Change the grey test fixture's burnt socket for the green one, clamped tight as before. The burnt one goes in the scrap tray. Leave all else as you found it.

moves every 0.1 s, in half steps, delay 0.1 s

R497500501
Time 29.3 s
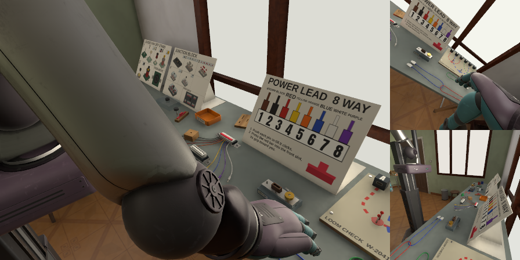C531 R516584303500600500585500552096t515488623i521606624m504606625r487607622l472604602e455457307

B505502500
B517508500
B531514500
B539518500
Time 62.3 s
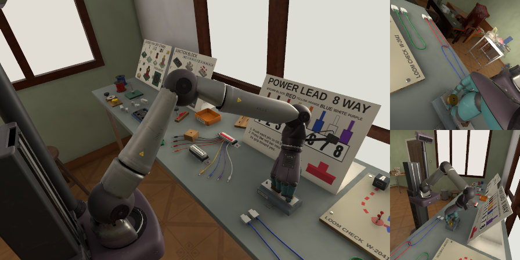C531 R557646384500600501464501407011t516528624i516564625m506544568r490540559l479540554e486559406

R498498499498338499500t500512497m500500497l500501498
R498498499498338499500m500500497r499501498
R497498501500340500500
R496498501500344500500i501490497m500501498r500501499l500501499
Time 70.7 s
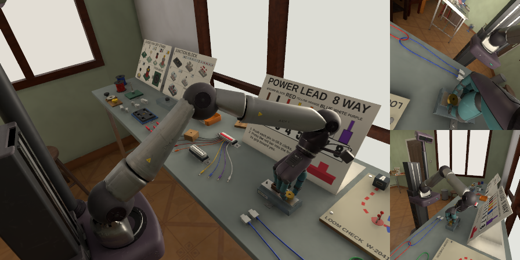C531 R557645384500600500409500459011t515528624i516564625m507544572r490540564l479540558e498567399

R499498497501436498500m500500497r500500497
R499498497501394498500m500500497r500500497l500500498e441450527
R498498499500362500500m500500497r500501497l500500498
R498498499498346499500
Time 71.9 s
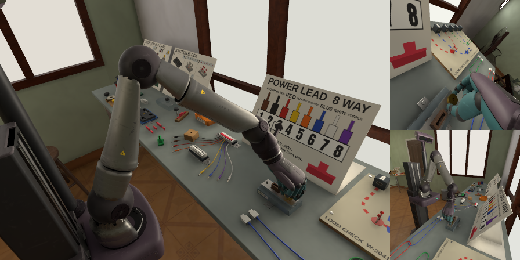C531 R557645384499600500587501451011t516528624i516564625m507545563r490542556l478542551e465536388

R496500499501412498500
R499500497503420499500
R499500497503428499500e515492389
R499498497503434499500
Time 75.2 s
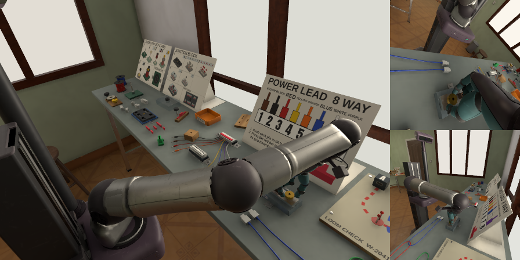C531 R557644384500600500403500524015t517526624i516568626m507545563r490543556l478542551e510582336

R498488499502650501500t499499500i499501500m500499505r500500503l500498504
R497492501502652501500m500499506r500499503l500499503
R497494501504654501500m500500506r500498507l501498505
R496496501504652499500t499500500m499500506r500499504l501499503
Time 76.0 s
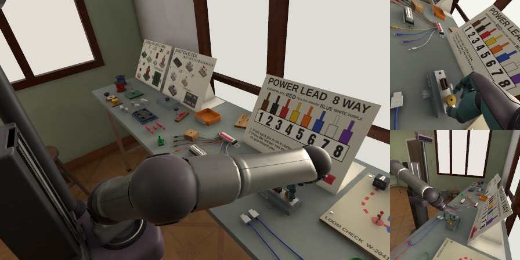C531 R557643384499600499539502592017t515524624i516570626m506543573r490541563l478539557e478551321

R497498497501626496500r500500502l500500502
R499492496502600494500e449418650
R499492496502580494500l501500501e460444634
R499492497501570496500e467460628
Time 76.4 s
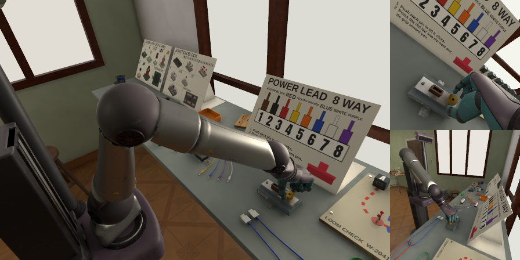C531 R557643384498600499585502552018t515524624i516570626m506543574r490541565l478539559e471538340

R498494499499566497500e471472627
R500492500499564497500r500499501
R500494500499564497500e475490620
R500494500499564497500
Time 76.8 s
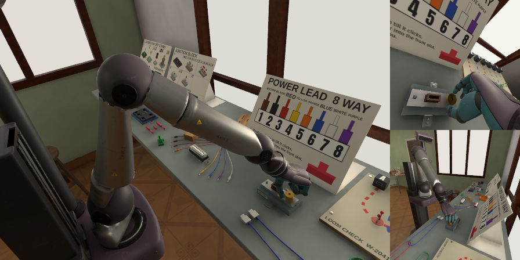C531 R557643384499600500599501516018t515524624i516570626m506543574r490540566l479539560e466533360

R498494499499564497500
R501494498499574497500
R501496498498592499500
R501496498498610499500
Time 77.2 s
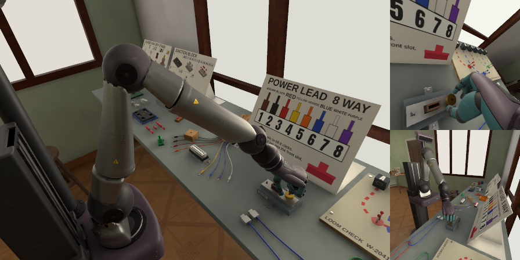C531 R557643384499600501598501480018t515524624i516570626m506543574r490540566l479539560e463533377

R500494500498628499500
R498496499496640499500e539556599
R498498499496648499500
R497500501498650499500
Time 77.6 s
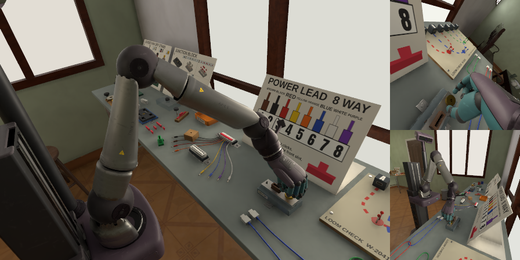C531 R557642383500600501557501418018t515524624i516570626m506543574r490540566l479539560e468541398

R495500503499652502500
R495504503499652502500
R495508503501652503500
R497514501501650503500
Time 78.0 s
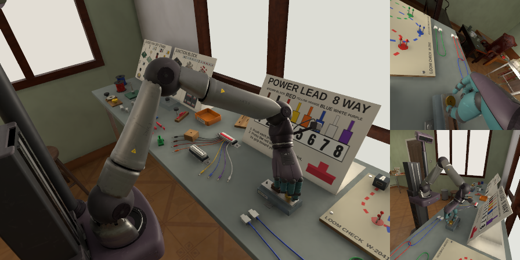C531 R557642383502600500488500401018t515524624i516570626m506543574r490540566l479539560e478551405

R497516501503650503500
R498516499503640505500
R498512499503600505500
hold
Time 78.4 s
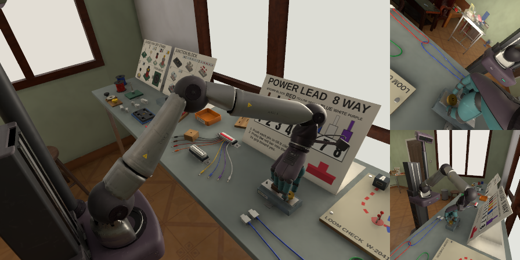C531 R557644384502600499419501442018t515524624i516570626m506543574r490540566l479539560e493565403

hold
hold
hold
hold
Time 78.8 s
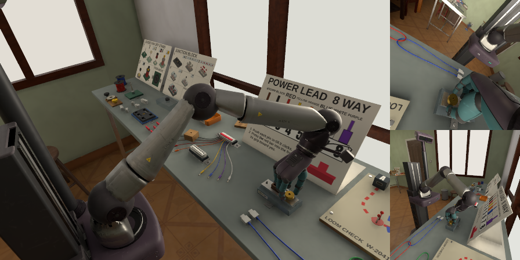C531 R557645384500600499407500462018t515524624i516570626m506543574r490540566l479539560e498568401

Rt500505500i500493499
R498498499502498501500
R498498499500496500500t500505500i500494500
R499498497500494500500t500501500i500498500
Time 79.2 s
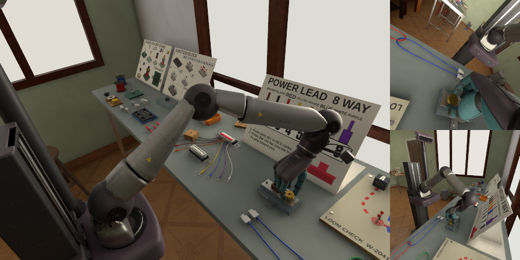C531 R557645384500600500407499463013t515527625i516566625m506543574r490540566l479539560e498568400

R498500499501492498500t500506498i500494498m500500499r500501498l500500499
R498500499501492498500t500511497i501489497m500500497r500500497l500500497
R498500499500490500500t501513496i502488496
R498498499500480500500i502487496m500500497r500500497l501500497
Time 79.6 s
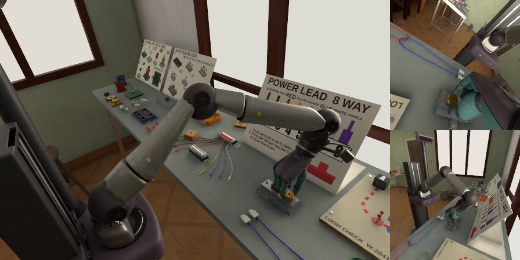C531 R557645384500600500409500459011t515528624i515565625m506544573r490540565l479539558e497568401

R498498499500440500500t501513497m500500497r500500497
R499498497500396500500t500513497m500500497r500500497l501500498e443452528
R499498497500364500500m500500497r500500497l500500498
R499498497500348500500
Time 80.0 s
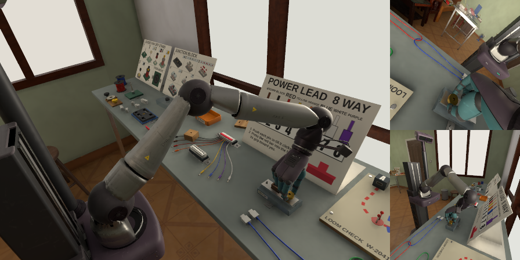C531 R557645384500600500423500436010t516528624i515564625m506544569r491540561l480539555e493565404

R498498499498342499500m500500497r499500497l500500498
R498498499498338499500
R498498499498338499500i502488497m500500497r500501498l500501498
R498498499498338499500
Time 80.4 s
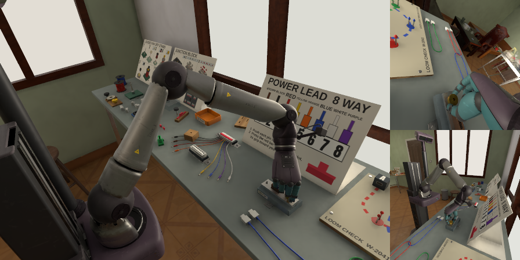C531 R557645384500600501496501400011t515528624i515564625m506544565r490540558l479539553e477551405

R498498499498338499500
R496498501498344499500m500501499r499502499l500501499
R496498501501366498500
R496498499501392498500
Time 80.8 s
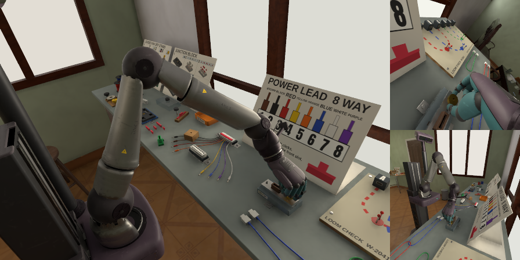C531 R557645384499600500581501442011t516528624i515564625m506544563r490542556l478541551e465536389

R496498499501410498500
R496500499501420498500
R497500497503426499500e513490389
R497500497503432499500
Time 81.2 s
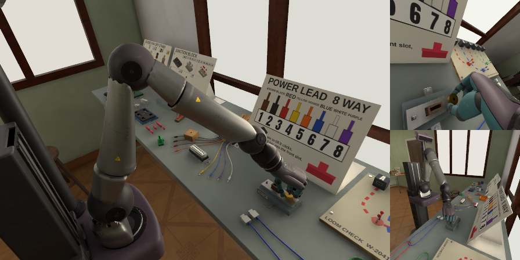C531 R557645384499600499599501489011t516529624i515565626m506545563r490542556l478541551e465533373

R499498497503438499500
R499498497501440498500e522512375
R499498497503440499500e522518375
R499500497502434501500
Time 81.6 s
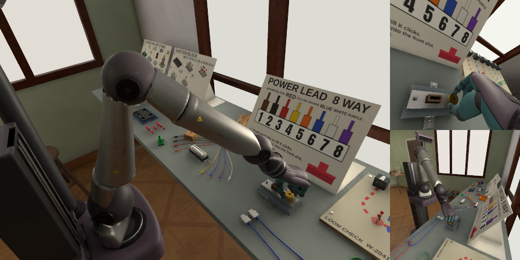C531 R557645384499600499598501521010t516529624i515565626m506545563r490542556l478541551e468534359

R499500497502420501500e533550349
R499498497504406501500
R499496497504390499500
R499496497504372499500
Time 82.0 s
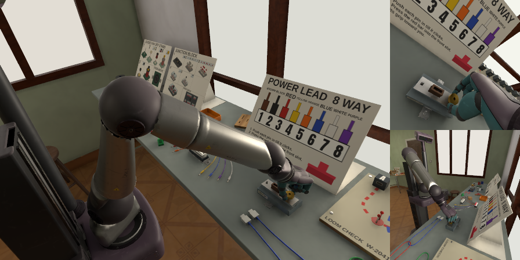C531 R557645384499600498581502558010t515529624i515565626m506545563r490542556l478541551e472540338

R501496496504356499500e582638379
R501496496504346501500
R499496496504342501500
R499498497503340503500
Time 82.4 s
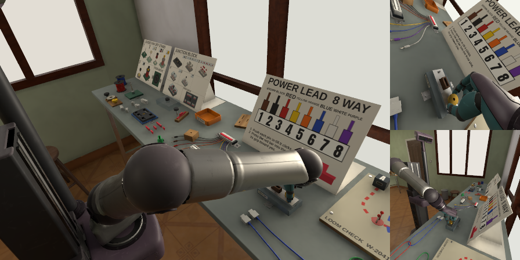C531 R557645384501600498509502600011t516529624i515565625m506545563r490542556l478541551e488564316

R499498497503340503500
R499498497501340504500t498512496i502487496r500501500l500501500
R499498497501340504500
R499498497499340504500
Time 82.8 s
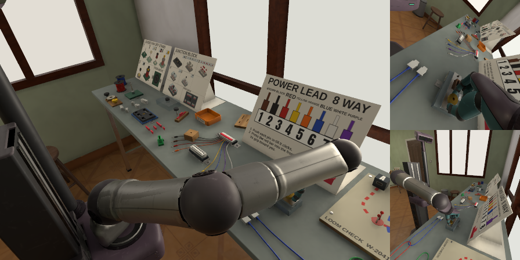C531 R557645384502600500429501570011t516529624i515565626m506545563r490543556l478542551e505578327

R498498499499362504500
R498496499499408504500
Re517514533
hold
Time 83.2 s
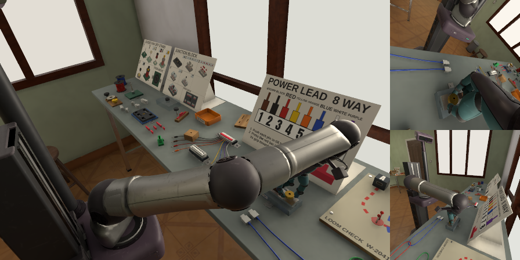C531 R557645384501600501401501512011t515529624i515565625m506545563r490543556l478542551e511581338

hold
hold
hold
R498496499t500507499i501492498
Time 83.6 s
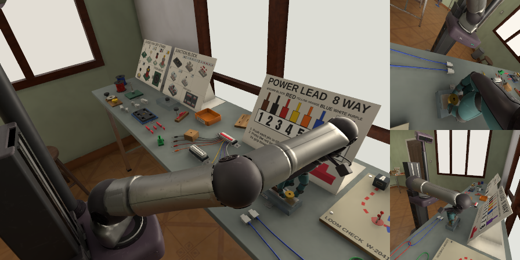C531 R557645384500600500400500504011t514529624i515565625m506545563r490543556l478542551e512583340

R498492499500508500500t500501500i500499500
R497490501500546500500t500498500i500502500
R498488499501592498500t500497500i500504500
R498486499500626500500
R496486499500644500500e434458399
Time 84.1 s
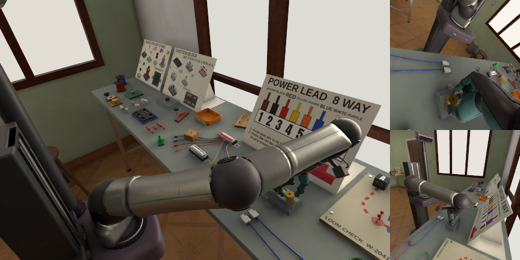C531 R557644384500600500405500532015t514526624i515568626m506545563r490543556l478542551e508580333

R498488499502650501500t500499500m500499504r500498503l501498502
R498492499502652501500m500498507r500497504l500499502
R497494501502652501500t501499500m500498507r500498506l500499504
R496498501502652501500m500500506l500499503
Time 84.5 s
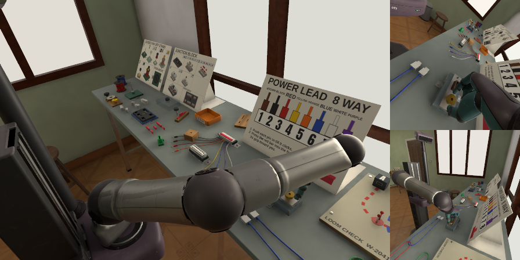C531 R557642384500600499449501586016t514525624i515570626m506543567r490541559l478541552e499573321

R496498499503654499500m500500502r500499503l501498504
R496500499503654499500t500499500m500500502r500500502l501499503
R497500497501652498500m500500502r500500502l501500504
R497502497501646498500r500500502l500500502
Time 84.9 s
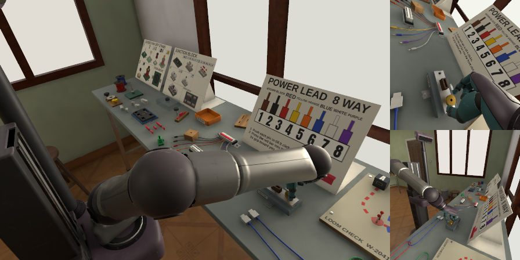C531 R557642384499600499530502595017t515524624i515570626m506543572r490540564l479539557e481556319

R497498497501624496500r500500502
R497494495502600494500m500501501
R499492496502580494500e460446630
R499494496499570496500e468462622
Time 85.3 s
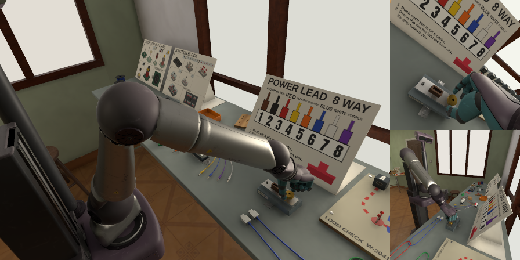C531 R557643384498600500585502552017t515524624i515570626m506543574r490540566l478539559e470538341

R499494497499566497500
R498494499499564497500e473482622
R500492500499564497500
R498494499499564497500e479498603
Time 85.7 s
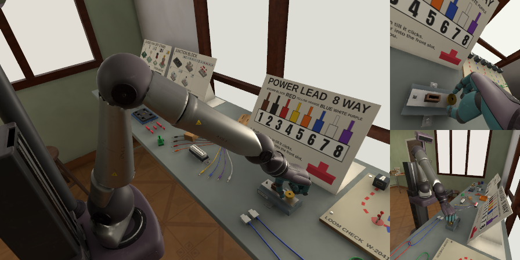C531 R557643384499600500599501517018t515524624i515570626m507543574r490540566l478539559e466533360

R501494498499564497500
R501496498499572497500
R501496498498592499500
R501496498498612499500
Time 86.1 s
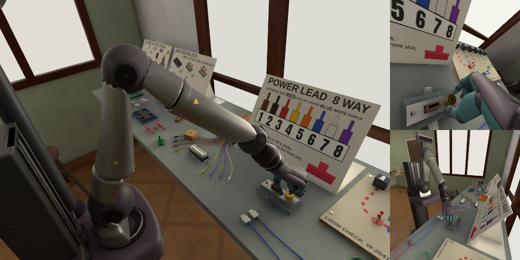C531 R557643384499600501598501481018t515524624i515570626m507543574r490540566l478539559e463533376

R501494498498632499500
R501496498496642499500
R498498499496648499500
R496500501498650499500e576576575
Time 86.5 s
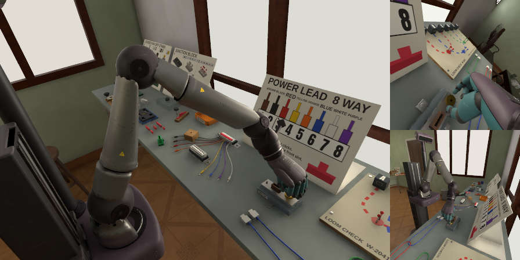C531 R557642383500600501565501424018t515524624i515570626m507543574r490540566l478539559e466538392

R495500503498652499500
R495502503499652502500
R495508503501652503500
R497514501503650503500
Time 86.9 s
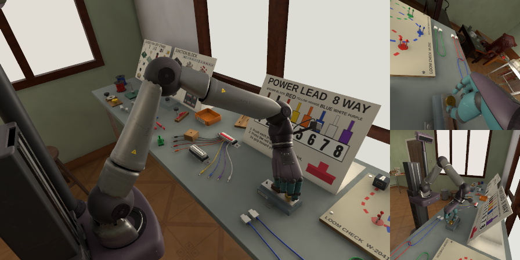C531 R557642383502600500488500401018t515524624i515570626m507543574r490540566l478539559e478551403

R497516501503650503500
R498516499503640503500
R498510499503600505500
hold
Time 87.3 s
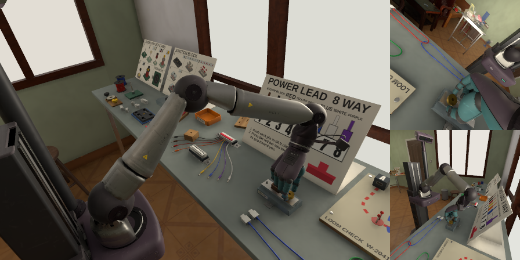C531 R557644384502600499419501442018t515524624i515570626m507543574r490540566l478539559e494564402

hold
hold
hold
hold
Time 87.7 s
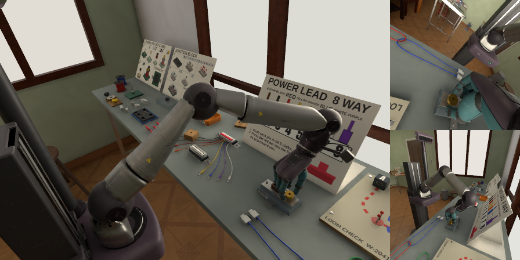C531 R557644384500600499407500462018t515524624i515570626m507543574r490540566l478539559e498567399

R498500499t500504500i500494500
R498500499500498500500
R498500499500496500500t500504500i500494499
R498500499501494498500t500501500i500497499
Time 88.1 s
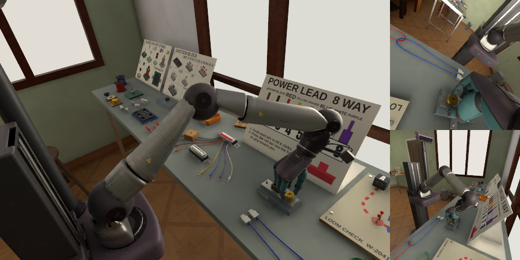C531 R557645384500600500407499463013t515526624i515566626m507543574r490540566l478539559e498567399

R498500499501494498500t500505499i500493498m500500499r500501499
R498498499500492500500t501510497i502489497m500500497r500500497l501501498
R499498497500490500500t501513496i502486496
R499498497500478500500t501512497m500500497r500500497l501501497
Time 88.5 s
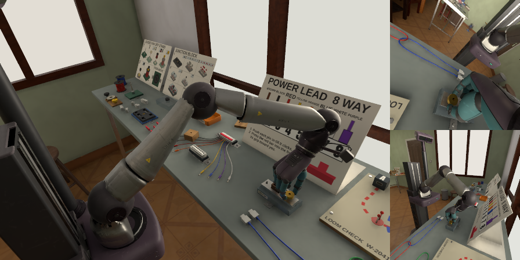C531 R557645384500600500409500459011t515527624i515564625m507544573r490540565l479539559e497567399

R499498497500440500500m500500497r500500497
R498498499500396500500m500500497r500500497l500500498e445454526
R500498500500364500500t500512497m500500497r500500497l500500498
R500498500500348500500
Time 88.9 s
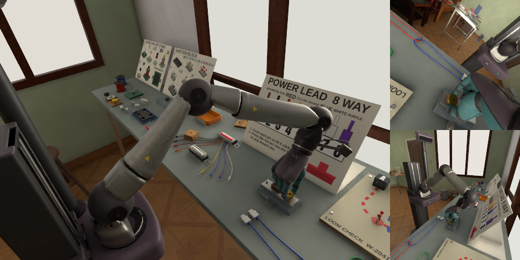C531 R557645384500600500423500436011t516528624i515564625m507544569r490540561l479540555e493564402

R500498500498342499500m500500497r500501497l500501498
R498498499498340499500
R498498499498338499500m500500497r500501498l500501498
R498498499498338499500
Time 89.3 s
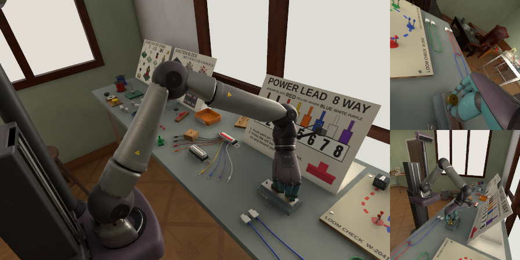C531 R557645384500600501496501400011t515528624i515564625m507544566r490541558l478541553e478550403

R497498501500338500500
R496498501500344500500i502489497m500501499r500501499l500500499
R496498501501366498500
R496498501501390498500
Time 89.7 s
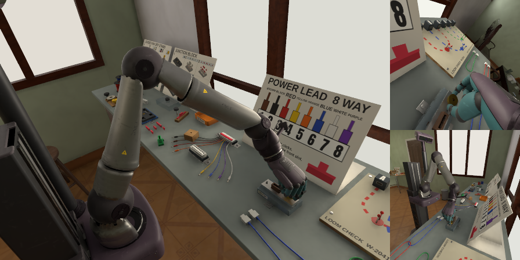C531 R557645384499600500575501434011t515527624i515563625m507544563r490541557l478542551e466538392

R496500501501410498500r499501499
R496500499501420498500
R496500499503428499500e514490393
R497498497503434499500
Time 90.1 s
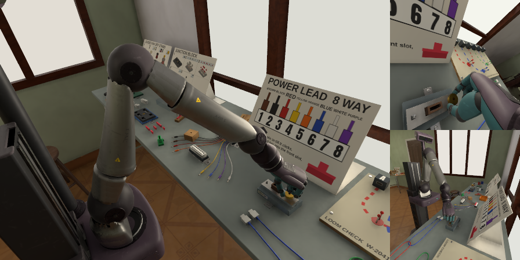C531 R557645384499600499600501491011t515529624i515565626m507545563r490543556l478542551e465533372

R499500497503438499500e520506382
R499498497503440499500
R499498497502440501500e522522375
R499498497502434501500e527534366
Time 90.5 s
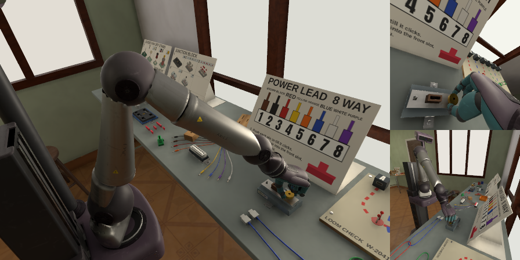C531 R557645384500600499597500526011t515529624i515565626m507545563r490543556l478542551e468534354

R499500497502420501500e533552349
R499498497504406501500
R499498497504390501500t501510497i502486496r500501500
R499496497506370502500
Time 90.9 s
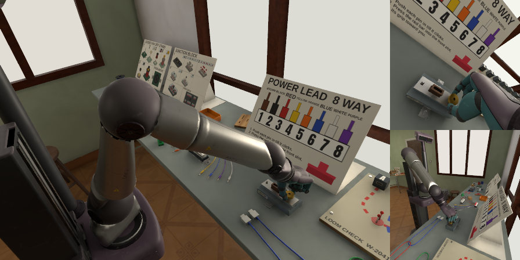C531 R557645384500600498580502560011t515529624i515565626m507545563r490543556l478542551e472540337

R499496496506354502500
R499496496506346502500
R500498494504342501500
R499498496503342503500
